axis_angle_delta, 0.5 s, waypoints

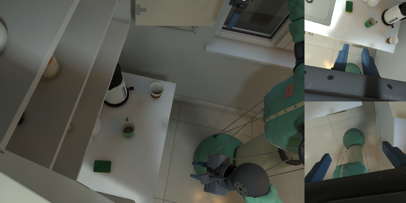R 522 -152 747, 0 0 -100, 0 -100 0, 110. L 547 413 588, 49 -14 -86, 2 -98 18, 28. Camera 713 565 1353, 3 -43 -90, -98 -21 7

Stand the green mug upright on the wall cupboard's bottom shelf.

right position: 0.2 0.3 0.0; rotation: -0.31 -0.95 0.07 0.1
left position: 0.3 1.1 -4.0; rotation: -0.50 -0.83 -0.25 5.9
